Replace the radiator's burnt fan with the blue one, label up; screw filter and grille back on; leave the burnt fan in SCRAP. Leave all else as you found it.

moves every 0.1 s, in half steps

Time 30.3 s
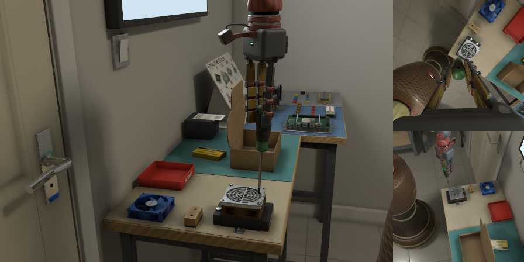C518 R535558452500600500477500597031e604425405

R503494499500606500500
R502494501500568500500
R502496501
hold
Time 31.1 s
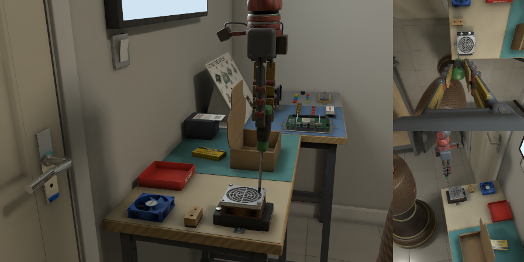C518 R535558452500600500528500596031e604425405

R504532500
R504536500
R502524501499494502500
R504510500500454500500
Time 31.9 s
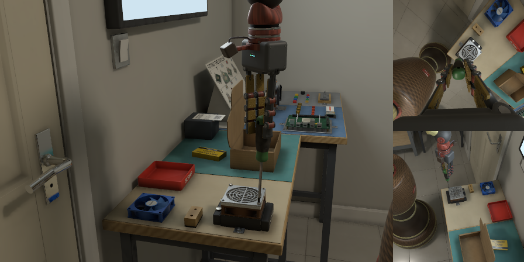C518 R535564452500600500447500585031e601427407

R502504501501386498500
R503504499501386498500
R503504499500384500500
R504504500500384500500
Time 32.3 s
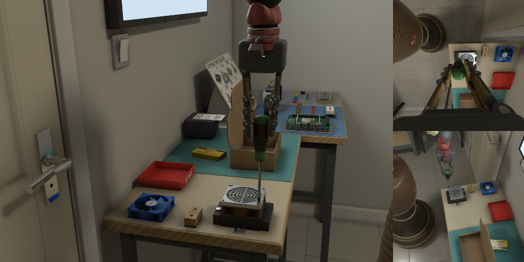C518 R535564452500600500401500517031e601427407

R504504500500386500500
R503504499501386498500
R503504499501386498500
R503504499501386498500
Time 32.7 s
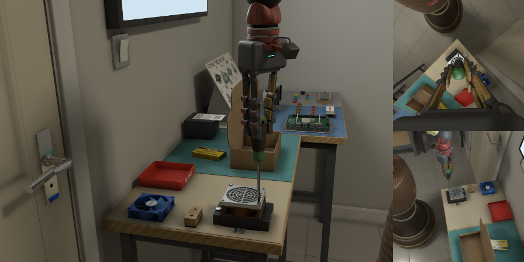C518 R534564452500600500421500438031e601427407

R504504500501386498500
R504504500501384498500
R503504499501384498500
R503504499501386498500
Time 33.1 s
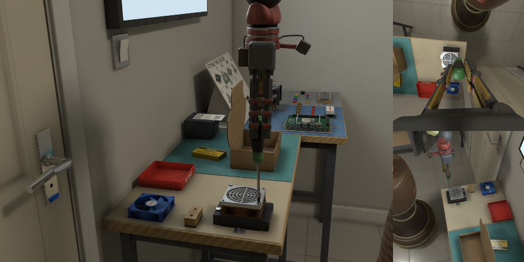C518 R534564452500600500493500400031e601427407

R503504497501386498500
R505504498503386499500
R505504498503384499500
R504504500501384498500
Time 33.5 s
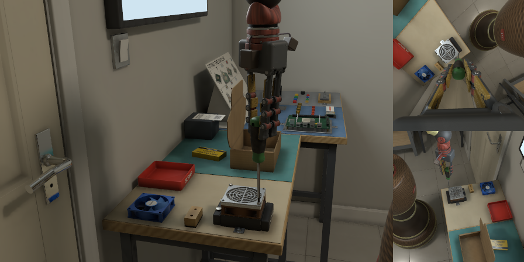C518 R534564451500600500570500428031e601427407

R504504500501386498500
R504504500500386500500
R506502501502392501500
R504492500502432501500
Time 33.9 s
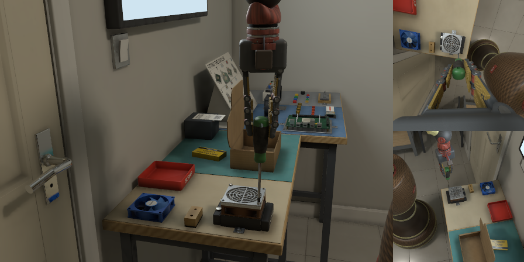C518 R534564452500600499600500498031e601427407

R504484500502482501500
R503482499500542500500
R503488499500588500500
R502496501500608500500
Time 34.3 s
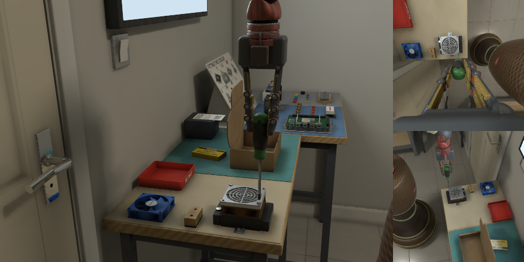C518 R534562451500600500592500460031e602426406

R501498503500612500500
R501498503499614502500
R504496502499614502500
R504496502499612502500
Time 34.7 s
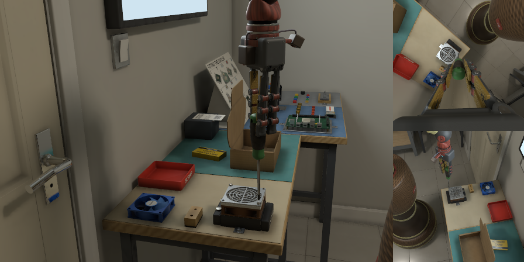C518 R534562452500600500532500405031e602427406

R504496502500612500500
R504498502498614499500
R504498502499614502500
R504498502499614502500
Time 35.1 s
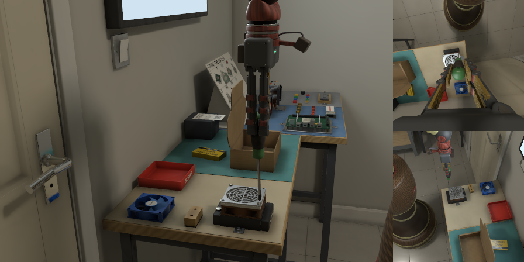C518 R534562452500600500451500413031e602427407

R504496500499614502500
R504496500500614500500
R504496500500612500500
R504498500499612502500
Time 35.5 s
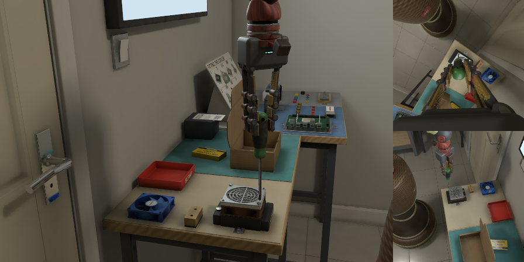C518 R535562452500600500403500477031e602427406

R504498502499614502500
R504498500499614502500
R504498500499614502500
R503496499499614502500
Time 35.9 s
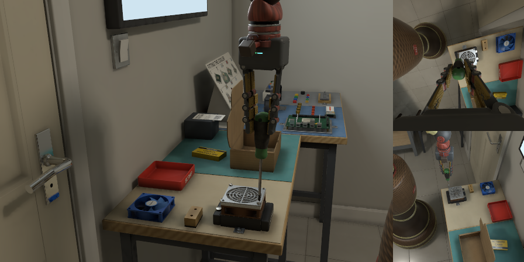C518 R535562452500600500418500557031e602427406

R503496499500614500500
R503498499500612500500
R503498499499612502500
R503496499499614502500
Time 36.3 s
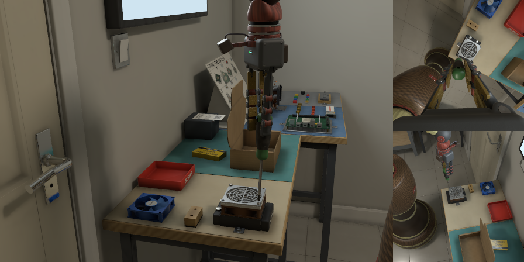C518 R535562452500600500487500599031e602427406

R503498499499606502500
R503506499500568500500
R504512500500518500500
R504510502500458500500
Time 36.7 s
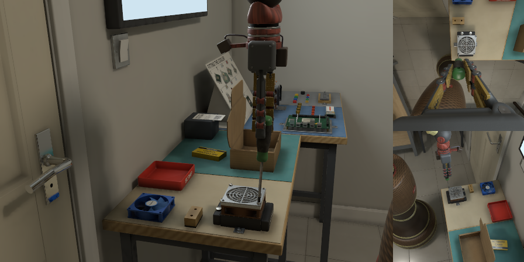C518 R535564452500600500522500598031e602427407

R504506502500412500500
R504506502500390500500
R504504502500384500500
R502504501500384500500
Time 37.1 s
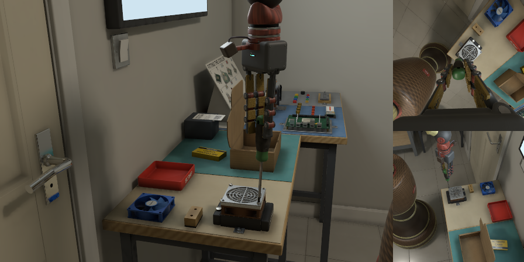C518 R535564452500600500447500585031e601427407

R503504499501384498500
R503504499500384500500
R504504500500384500500
R504504500500384500500
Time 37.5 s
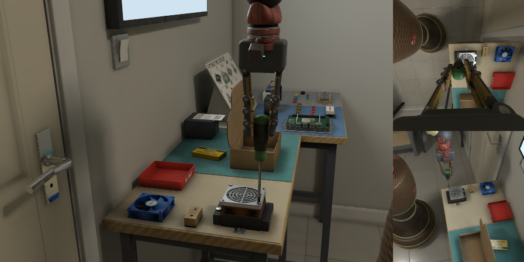C518 R535564452500600500401500517031e601427407

R504504502500384500500
R502504501501386498500
R503504499501386498500
R503504499501384498500
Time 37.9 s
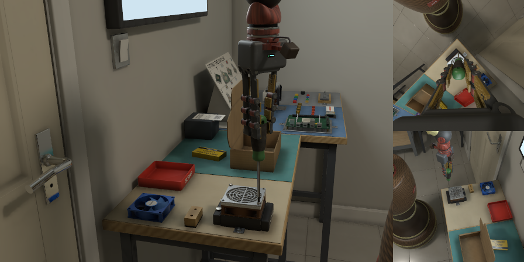C518 R534564452500600500421500439031e601427407

R503504499501384498500
R504504500501384498500
R504504500501384498500
R505504498501384498500
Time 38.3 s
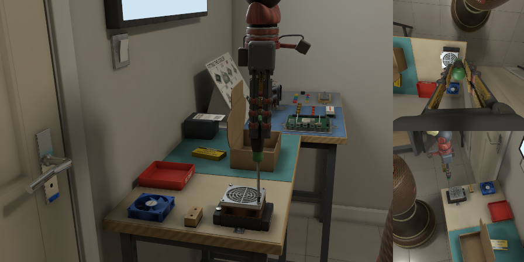C518 R534564452500600500493500400031e601427407

R505504498503384499500
R505504498503384499500
R504504500501384498500
R504504500501384498500
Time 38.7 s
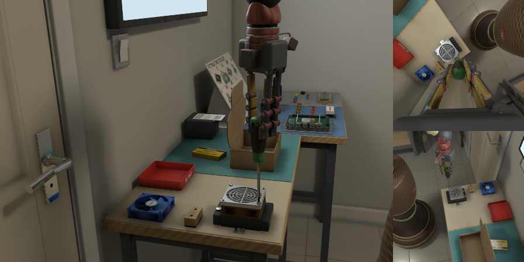C518 R534564452500600500570500428031e601427407

R504504500501386498500
R505504498502386501500
R505504498502392501500
R504504500502430501500
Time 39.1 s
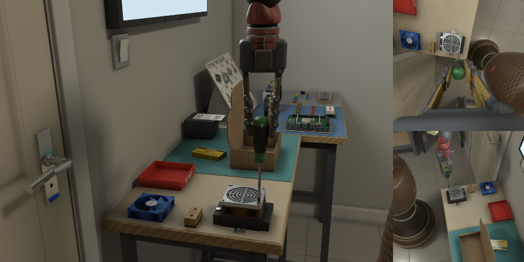C518 R534564451500600500600500497031e601427407

R504504500500472500500
hold
hold
R504492500
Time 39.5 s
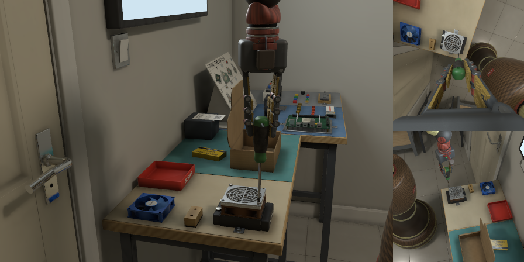C518 R534564451500600500600500502031e601427407

R504484500502506501500
R504482502500546500500
R504490500500588500500
R502496501499608502500
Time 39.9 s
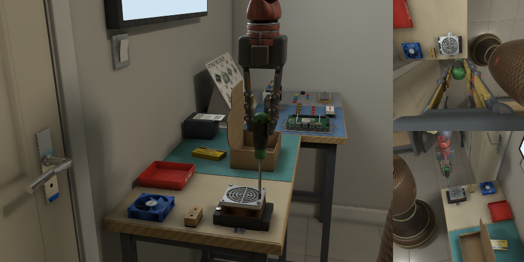C518 R535562451500600500592500461031e602427406

R501498503499612502500
R501496503500614500500
R502496501500614500500
R502496501499614502500
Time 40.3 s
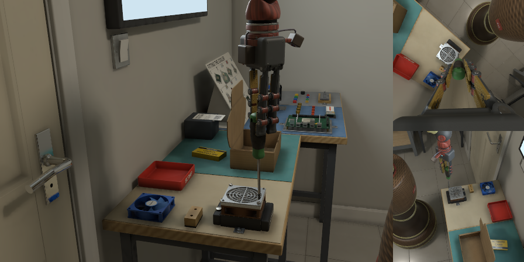C518 R534562452500600500532500405031e602427406

R504498502499614502500
R505498502499614502500
R504498502499612502500
R504496502497612501500
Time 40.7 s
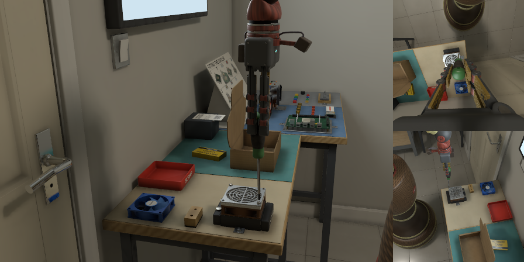C518 R534562452500600500452500412031e602427406

R504496500498614499500
R504498500500614500500
R504498500500614500500
R504496500499614502500
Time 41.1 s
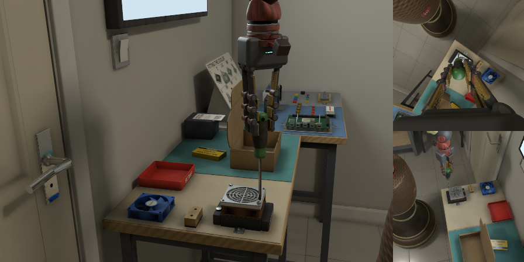C518 R535562452501600500403501478031e602427406

R504496502499614502500
R504498500499612502500
R504498500500612500500
R503498499500614500500
